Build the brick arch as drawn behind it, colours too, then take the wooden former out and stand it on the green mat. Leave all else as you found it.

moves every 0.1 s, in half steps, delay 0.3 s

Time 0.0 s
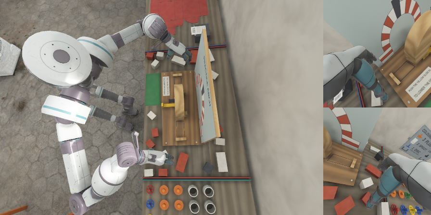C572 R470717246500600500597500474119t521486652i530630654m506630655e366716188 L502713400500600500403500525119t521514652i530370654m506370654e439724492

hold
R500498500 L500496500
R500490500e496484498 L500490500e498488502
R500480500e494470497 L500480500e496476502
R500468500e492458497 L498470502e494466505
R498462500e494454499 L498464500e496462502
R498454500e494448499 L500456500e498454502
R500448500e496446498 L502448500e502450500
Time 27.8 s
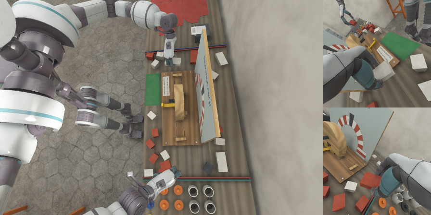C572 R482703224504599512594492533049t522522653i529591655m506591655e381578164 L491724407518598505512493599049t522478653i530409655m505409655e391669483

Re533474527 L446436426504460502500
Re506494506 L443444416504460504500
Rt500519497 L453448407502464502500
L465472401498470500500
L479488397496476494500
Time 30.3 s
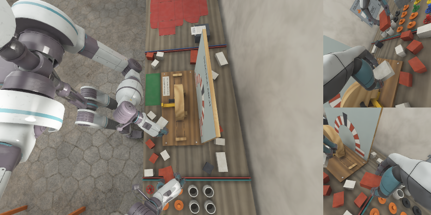C572 R485702218493598519595501532049t521522653i529591655m506591655e404556180 L471712284523594524420504560049t522478653i530409655m505409655e421715387

L590562505490446506500e533476473
L580558511492454504500e548468497
L557554516494468502500e532480507
L533546519496482500500e508496510
L512532516
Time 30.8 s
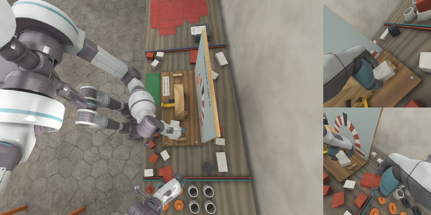C572 R485702218493598519595500532049t521522653i529591655m506591655e404556180 L493727283503597524401500514049t522478653i530409655m505409655e423713373

L504518512498498498500
L500508508
hold
hold
L500498500
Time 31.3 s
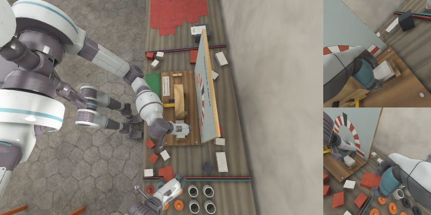C572 R485702218493598519595500532049t521522653i529591655m506591655e404556180 L501738286498598521400499498049t522478653i530409655m505409655e426711375

hold
hold
L502500506
L504502510502502500500t500480496i499513497m501507498
L502504510
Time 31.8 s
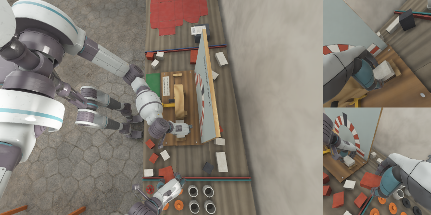C572 R485702218493598519595501532049t521522653i529591655m506591655e404556180 L501738287499598521400499498049t522478653i530409655m505409655e425712375

L500504504
L500512500
L500520500
L498520498
L500514498
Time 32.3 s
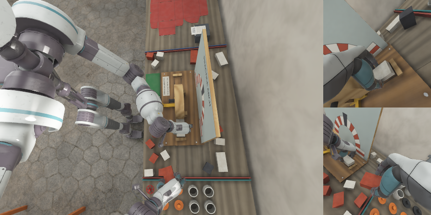C572 R485702218493598519595500532049t521522653i529591655m506591655e404556180 L502740288499598521400499499049t521478653i529409655m506409655e425712377

L500508496
hold
L498502498
L500500500
hold
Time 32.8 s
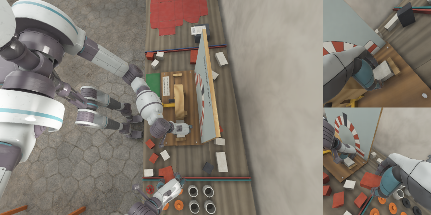C572 R485702218493598519595500532049t521522653i529591655m506591655e404556180 L502744288499598522400499499049t521478653i529410654m506409655e424712376

hold
R490492500500502500500 L500502500498500500500t500490499i500506499m500503499
R476490501498504502500t502519497 Lt500499500i500500501m500500501
R450496504496508504500 L500500502498500500500t500501500i500499500m500499500
R426510506496510506500 Lm500499500
R408524507498514508500 Li500499500
R400532507496514510500e392560445 L498500498t500501500i500499500m500499500
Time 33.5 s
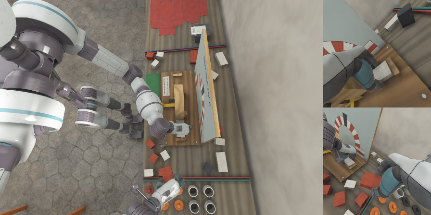C572 R483701218493598519595501530049t521522653i529591655m506591655e401555180 L502744287499598521400499499050t520479653i529409655m506408655e424713376

R400536509496514510500e403556457 L498496498t500504500i500495500m500494500
R406536509496514508500e417546471 L500492498502500500500t501507500i500490500m500490500
R428536516502514506500 L500478498t501509500i500488500m500489500
R459534523508512504500 L502458496i500491500m500492500
R505530534516510497500 L502436492e524482489
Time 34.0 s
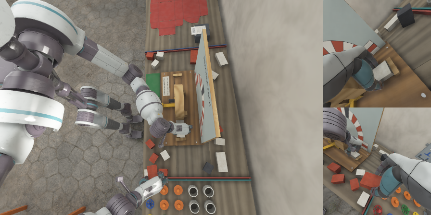C572 R461707220488598517598508519049t522522653i529591655m506591655e376567167 L502744287499598520400499499056t520482653i529406655m506405655e424713377

R547528545524506491500 L500426492e528478487
R580528554530504487500 L500422496e528478487
R594526555530504487500 L500422502e526480489
R596524559530506487500 L499428524498498502500
R594520563526508487500 L496438552494498502500
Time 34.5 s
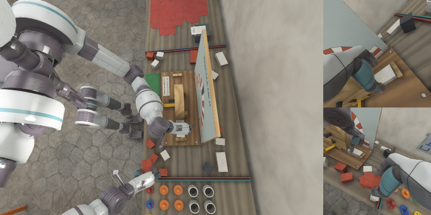C572 R455716228491596528599506510049t522522653i529591655m506591655e366585160 L502732286499598521400499499076t521490653i529394655m506394655e428710375

R586518573518508489500 L495450586490498502500
R581512586e503684518 L493460610488496504500
R573506596500504498500e517684535 L494466622486496504500
R567506600494504502500e534676549 L496468622484496504500e477508601
R563506604490504504500e552662562 L496468620482496505500e488492618
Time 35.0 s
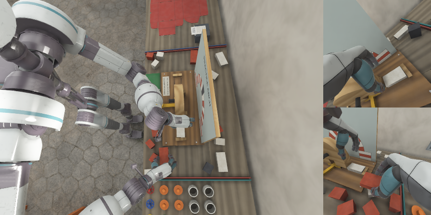C572 R478723244501587549600495506049t521522653i529591655m506591655e370621158 L501716295498599517400498498076t521491653i529394655m506394655e430709380

R561508604488502504500 L496470618484494504500e486488617
R555510598490502504500 L498468620484494503500e471494603
R547518587492502504500 L496470618482496505500e459500589
R530528565494502502500 L496470618482496505500
R515532546 L496468616484496502500
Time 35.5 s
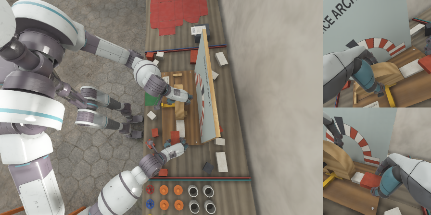C572 R496726272500590544600498503049t521522653i529591655m506591655e384670175 L500706328495600501400495494077t521491653i529394655m506394655e423709411

R505534526 L496468616484496502500
R500524512 L494468616484496502500
R500510504 L496468616482496503500
R500504502 L496470616482498503500
L496470616484498501500
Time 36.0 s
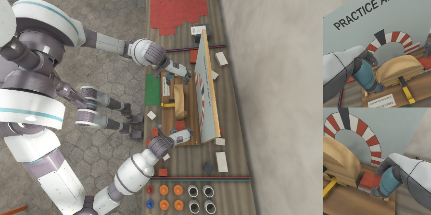C572 R502733285499591541600500502049t522522653i529591655m506591655e390681184 L499699354493599487401491492077t521491653i529394655m506394655e413709428

L496470616484496501500
L498470614484496501500
L500472614482496501500
L515480604482492499500
L535492591480486495500
